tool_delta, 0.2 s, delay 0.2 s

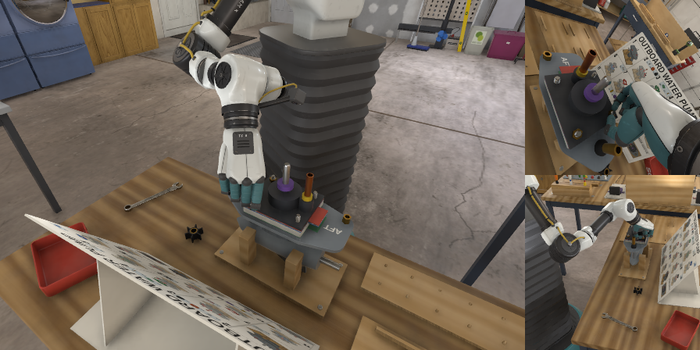R -15 369 400, 0 100 0, 9 0 -100, 3, tips 18 33 106, 19 59 107, 7 43 72, -10 40 64, -21 39 57. Base. Camera 562, 1 61 79, 100 -1 0

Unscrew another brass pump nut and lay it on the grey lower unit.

R501498500500500579499t499502500i500498500m499500502r500500502l500500503 B500500500
